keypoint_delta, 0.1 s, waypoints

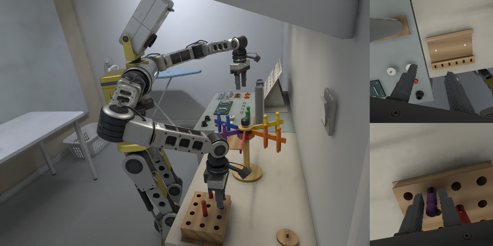R 44 556 603, 0 100 0, -31 0 -95, 25. L 241 345 1169, 1 100 0, -68 0 -73, 45. Base. Camera 628, -5 40 91, 99 13 0

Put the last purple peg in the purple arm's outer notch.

R500500501492500474508500522 L500500499 B500500500
